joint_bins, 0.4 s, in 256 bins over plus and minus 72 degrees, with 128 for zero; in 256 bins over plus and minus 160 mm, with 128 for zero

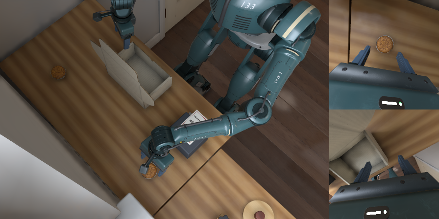R joints 96 56 -84 115 -89 98 -102, 427 -239 147, 10 -5 -99, -33 -94 1, 75. L joints 81 19 -74 51 68 -83 31, 666 175 66, 25 0 -97, 0 -100 0, 75. Torso joints 363. Base. Camera 808 377 1239, -25 -25 -93, -72 70 0

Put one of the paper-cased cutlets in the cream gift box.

126 137 127 108 120 124 108 174 128 128 128 128 128 128 128 174 128 128 128 128
